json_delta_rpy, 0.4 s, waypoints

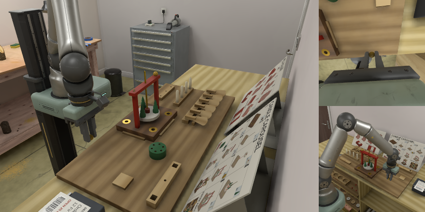R 422 -264 948, 0 3 -100, 0 -100 -3, 17. Base. Camera 903 -687 1381, -42 77 -48, 88 48 -1

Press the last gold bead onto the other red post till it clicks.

{"arm": {"position": {"x": 38.3, "y": 112.8, "z": 110.7}, "rotation": {"roll": 0.2, "pitch": 0.1, "yaw": 0.0}, "grip": 0.00}, "base": {"forward": 0.0, "left": 0.2, "turn_left": 0.0}}
